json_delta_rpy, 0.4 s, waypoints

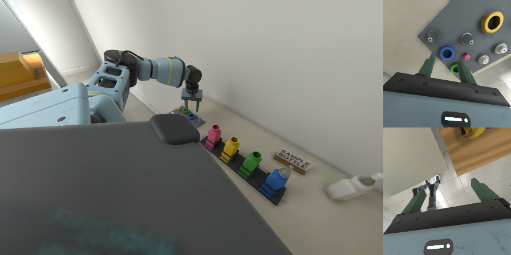R 352 -363 251, 0 -1 -100, 0 -100 1, 110. L 453 587 81, -1 0 -100, -75 66 1, 54. Base. Head 58 47. Camera 133 69 560, 36 59 -73, 85 -52 0

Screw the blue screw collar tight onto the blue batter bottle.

{"right": {"position": {"x": 0.1, "y": -0.3, "z": -0.2}}, "left": {"position": {"x": -0.8, "y": 3.7, "z": -61.3}, "rotation": {"roll": 0.4, "pitch": -0.2, "yaw": 0.6}}, "base": {"forward": 0.1, "left": 0.0, "turn_left": 0.0}}
